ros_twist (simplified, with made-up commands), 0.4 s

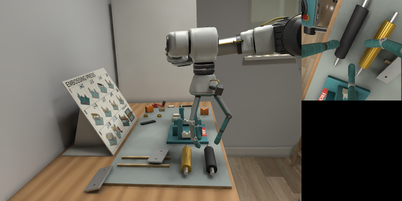R 397 -6 75, 0 0 -100, 97 -24 0, 55, tips 0 -34 199, 30 17 199, -29 17 199. Base. Camera 556 721 379, -1 -97 -23, -100 2 -6

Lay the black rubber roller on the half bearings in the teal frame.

twist: {linear: {x: -0.006, y: 0.025, z: -0.016}, angular: {x: 0.00, y: 0.00, z: 0.07}}
gripper: {position: 0.055}
thumb: {thumb_x: 0.000, thumb_y: 0.000, thumb_z: 0.000}
index: {index_x: 0.000, index_y: 0.000, index_z: 0.000}
middle: {middle_x: 0.000, middle_y: 0.000, middle_z: 0.000}
cmd_vel: {linear: {x: 0.000, y: 0.000}, angular: {z: 0.000}}
